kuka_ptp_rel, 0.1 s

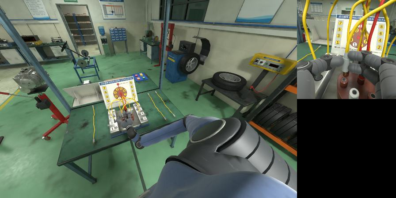R joints 26 44 -77 104 70 -33 119, 801 -289 973, 98 -17 -7, -16 -99 2, 7, tips 0 -16 158, 15 11 160, -15 14 160. Torso joints 905. Base. Head -40 39. Camera 120 -63 1731, 59 -49 -64, -64 -77 0

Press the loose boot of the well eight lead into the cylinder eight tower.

PTP_REL {A1 -0.12, A2 -0.18, A3 -0.04, A4 -0.41, A5 -0.04, A6 0.21, A7 -0.25}
GRIP(0.0)
